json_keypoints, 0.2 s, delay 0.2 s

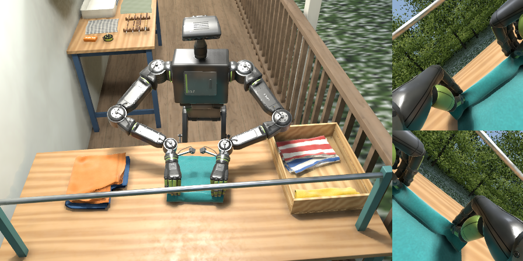R 584 -84 854, 53 9 -84, 83 16 54, 0, tips 16 35 124, 17 50 125, 3 45 124, -12 47 122, -28 49 110. L 583 75 854, 53 -11 -84, -83 16 -54, 0, tips 16 -33 125, 17 -50 125, 3 -47 125, -12 -47 121, -28 -49 110. Base. Camera 1587 90 2119, -75 -6 -66, -6 100 -3
{"right": {"points": [520.5, -94.2, 954.9, 576.0, -85.2, 848.4, 592.5, -82.0, 859.2], "thumb": [15.8, 35.0, 124.0], "index": [17.3, 49.5, 125.0], "middle": [2.9, 44.8, 124.1], "ring": [-12.4, 47.0, 122.0], "little": [-27.8, 49.2, 109.5]}, "left": {"points": [519.9, 87.4, 954.8, 574.8, 76.4, 848.2, 591.4, 73.2, 859.0], "thumb": [15.7, -33.4, 124.6], "index": [17.0, -50.2, 125.2], "middle": [3.3, -46.8, 125.5], "ring": [-12.3, -46.9, 121.5], "little": [-27.8, -49.3, 109.6]}, "base": [0.0, 0.0, 0.000]}

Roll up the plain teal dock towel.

{"right": {"points": [477.3, -94.4, 934.0, 544.7, -85.1, 834.7, 559.9, -82.0, 847.3], "thumb": [17.0, 55.5, 116.4], "index": [19.2, 35.4, 119.1], "middle": [4.5, 41.3, 121.8], "ring": [-12.4, 47.4, 122.0], "little": [-27.7, 49.6, 109.5]}, "left": {"points": [475.9, 87.0, 933.8, 543.3, 76.4, 834.6, 558.4, 73.3, 847.2], "thumb": [18.0, -57.2, 115.8], "index": [19.4, -35.6, 119.6], "middle": [4.5, -40.3, 121.9], "ring": [-12.5, -47.6, 121.5], "little": [-27.6, -49.8, 109.5]}, "base": [0.1, 0.0, 0.000]}
